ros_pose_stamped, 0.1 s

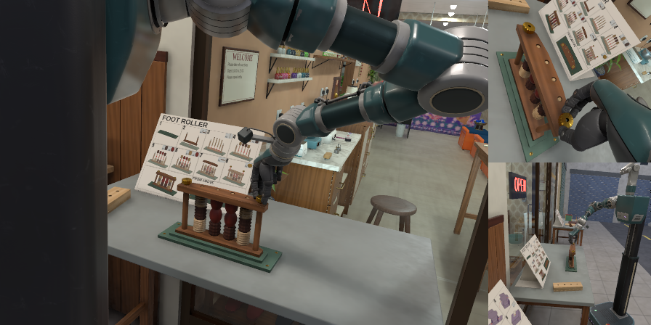R 383 -287 175, -2 0 -100, 96 27 -2, 19, tips 15 29 124, 24 63 126, 6 64 125, -10 40 62, -21 39 56. Base. Camera -457 -191 504, 96 -5 -28, -3 -100 9
pose: {position: {x: 0.3834, y: -0.2866, z: 0.1751}, orientation: {x: -0.605, y: -0.796, z: 0.007, w: 0.009}}
gripper: {position: 0.0194}
thumb: {thumb_x: 0.0145, thumb_y: 0.0294, thumb_z: 0.1239}
index: {index_x: 0.0237, index_y: 0.0635, index_z: 0.1256}
middle: {middle_x: 0.0062, middle_y: 0.0640, middle_z: 0.1250}
ring: {ring_x: -0.0096, ring_y: 0.0397, ring_z: 0.0623}
little: {little_x: -0.0211, little_y: 0.0393, little_z: 0.0563}
base: {forward: 0.0000, left: 0.0000, turn_left: 0.000}

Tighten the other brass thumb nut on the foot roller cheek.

pose: {position: {x: 0.3833, y: -0.2859, z: 0.1746}, orientation: {x: -0.725, y: -0.688, z: 0.006, w: 0.010}}
gripper: {position: 0.0040}
thumb: {thumb_x: 0.0159, thumb_y: 0.0366, thumb_z: 0.1218}
index: {index_x: 0.0229, index_y: 0.0578, index_z: 0.1236}
middle: {middle_x: 0.0063, middle_y: 0.0601, middle_z: 0.1230}
ring: {ring_x: -0.0096, ring_y: 0.0397, ring_z: 0.0593}
little: {little_x: -0.0201, little_y: 0.0403, little_z: 0.0543}
base: {forward: -0.0001, left: -0.0001, turn_left: 0.000}
